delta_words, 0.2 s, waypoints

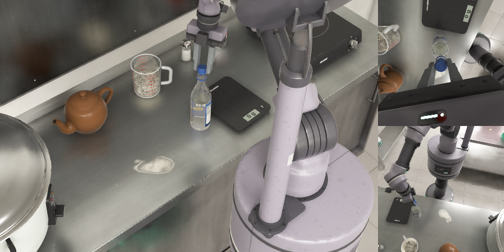R 55 1300 1441, -7 98 -16, 93 0 -38, 31. Camera 1553, 1 74 68, 100 -1 0

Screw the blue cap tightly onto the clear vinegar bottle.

R left 1 down 3 near 3 close 31
